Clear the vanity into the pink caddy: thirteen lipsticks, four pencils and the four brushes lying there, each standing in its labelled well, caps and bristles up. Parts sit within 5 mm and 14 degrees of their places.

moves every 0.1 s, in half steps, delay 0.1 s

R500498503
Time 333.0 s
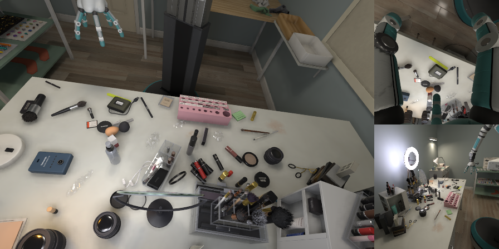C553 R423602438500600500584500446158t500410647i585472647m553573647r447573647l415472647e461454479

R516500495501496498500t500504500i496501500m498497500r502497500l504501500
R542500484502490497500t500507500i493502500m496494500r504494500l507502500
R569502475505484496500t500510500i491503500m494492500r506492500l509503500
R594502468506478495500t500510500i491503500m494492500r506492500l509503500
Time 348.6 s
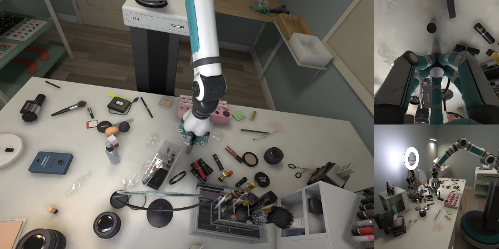C553 R527634333500600500510500400019t500482647i518494646m511514647r490514646l483495646e500506407

R467498520
R471502518
R482504514
R491508508i489502494l512502494
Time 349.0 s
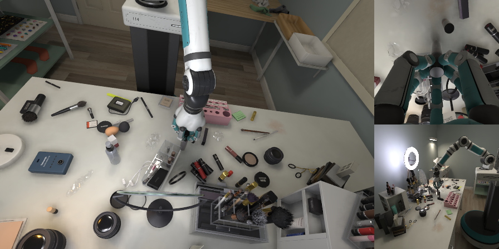C553 R521634337500600500510500400019t500482647i518494646m511514647r490514646l483495646e497503409

R495508504
hold
R499498502
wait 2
Rt500507496i492501496m494492495r506493495l509501496
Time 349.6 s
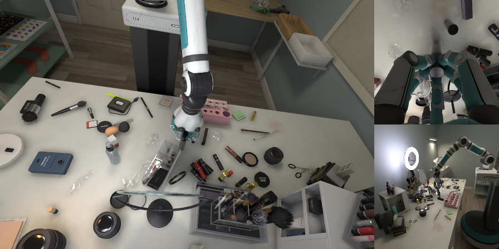C553 R520636337500600500510500400019t500482647i518494646m511514647r490514646l483495646e496503408

Rt500502499i497500499m498497499r502498499l503500499
Rt500499500i501500500m500501500r500501500l499500500
Rm500501500
Rm500501500r499501500
Rt500499500i501500500m500501500l499500500
Rt500497500i503499500m502502500r498502500l497499500
Rt500493500i506498500m504506499r497505500l494497500
Rt500495500m503505500l495498500
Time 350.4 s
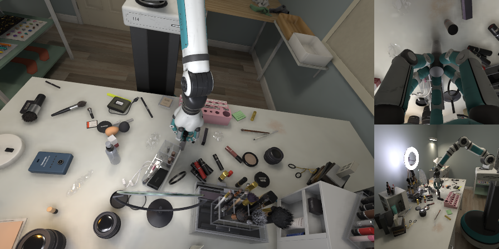C553 R520636337500600500510500400026t500478647i521493646m512517647r488516646l480494647e496503408

Ri503499500m502503500
Ri500500501r499502500
Rr499501500
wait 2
R500478500
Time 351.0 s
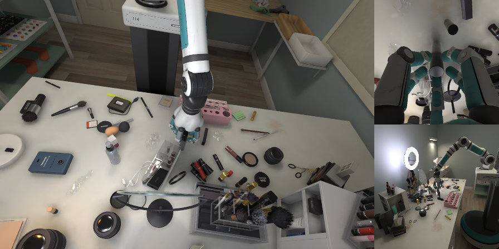C553 R520636337500600500510500400035t500474647i524492647m515521647r485521647l475492647e496503408

R504458498
R519452492
R533460482499496502500t500499500i501499500m501501500r499501500l499499500
R549480472498480509500t500495500i504498500m503504500r497503500l496498500
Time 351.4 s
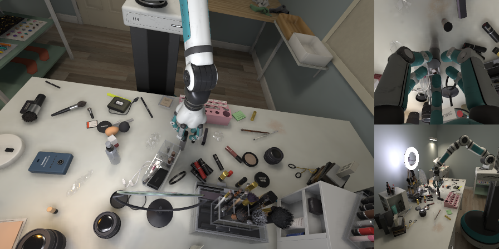C553 R522629336500600500510500400035t500474647i524492647m515521647r485521647l475492647e496500410

R559504462500464517500t500494500i506498500m504505500r496505500l494498500
R561530459502454524500r497504500
R553552463504452528500
R540568473506466522500
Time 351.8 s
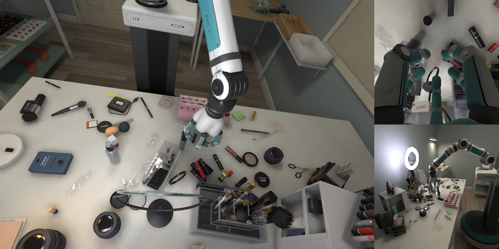C553 R534629328488599499533503406046t500469647i529490647m518525647r482525646l471490647e506511407

R528574483506484515500
R514562491
R511542496
R504518498
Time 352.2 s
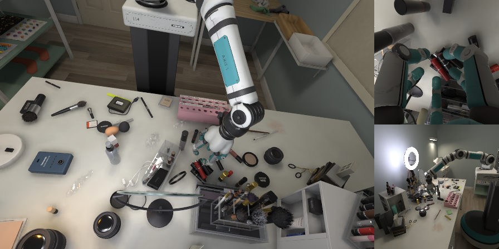C553 R541645323476597501547513413048t500468647i530490647m519526647r481526647l469490647e514533402

R499504502
R498498503500500500500
hold
hold
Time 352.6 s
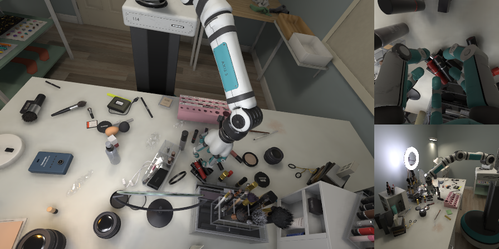C553 R542647323476597501547512413048t500468647i530490647m519526647r481526647l469490647e514536401

R492504511
R486512519
R486526515
R490534507
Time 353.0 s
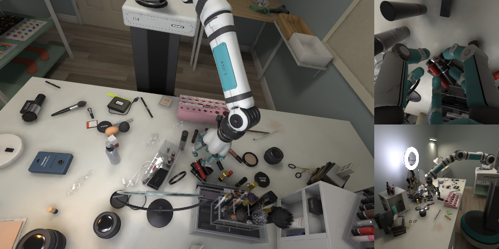C553 R541649325476597501547512413048t500468647i530490647m519526647r481526647l469490647e514535401

R495526504
hold
R505496506
R511496508
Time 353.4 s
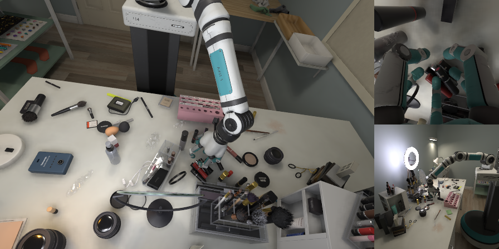C553 R540655326476597501547512413047t500468647i530490647m519526647r481526646l469490647e514538401

R513498510
R511498508
R500500503
R490502497
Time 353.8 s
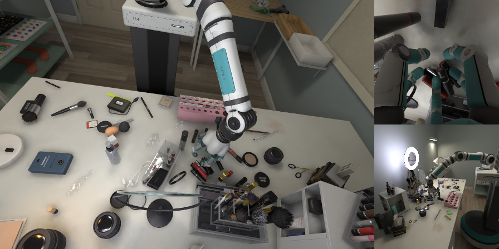C553 R543655327476597501547512413048t500468647i530490647m519526647r481526646l469490647e516538401

R490506497
R493508500
hold
hold
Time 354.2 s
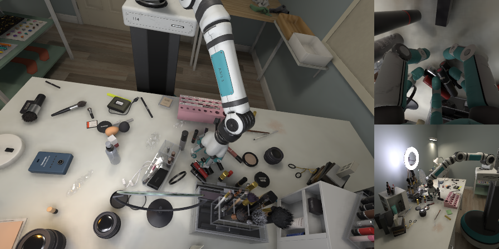C553 R541656326476597501547512413048t500468647i530490647m519526647r481526646l469490647e515539401

Rt500503499i497501499m499499500r501499500l502501500
Rt500506499i494502499m496496500r503496500l505502500
Rt500509500i491503500m494493500r505493500l508503500
Rt500511500i490504500m493491500r506492500l510503500
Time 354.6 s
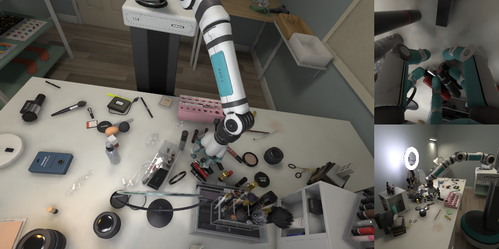C553 R541656326476597501547512413044t500471646i528491647m518525647r482525647l471491647e515539401

Rt500503500i498501500m496495500r504495500l506502500
Rt500501498i497501497m497496497r503497497l504501497
Rt500502497i494502495m494494494r506494495l507502495
Rt500505497i491503495m493493494r507493494l508502495
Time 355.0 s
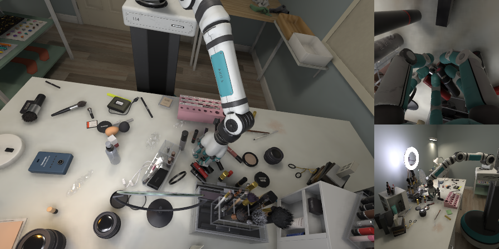C553 R541656326476597501547512413029t500478646i521493646m514517647r485518647l480494646e515539401

Rt500504498
hold
Ri499500500
Rr506498498
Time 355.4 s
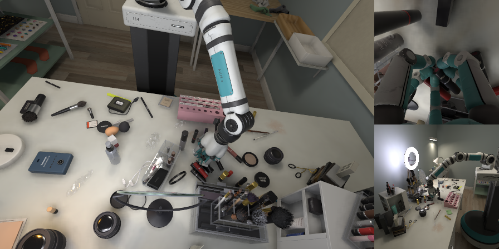C553 R541657327476597501547512413021t500483643i513496642m514512643r486514643l486495642e515539401

hold
hold
hold
hold
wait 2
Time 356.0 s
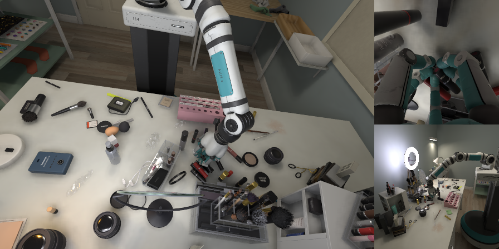C553 R541656327476597501547512413020t500483643i513496642m514512643r486514644l487495642e515539401

hold
hold
hold
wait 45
R499482502
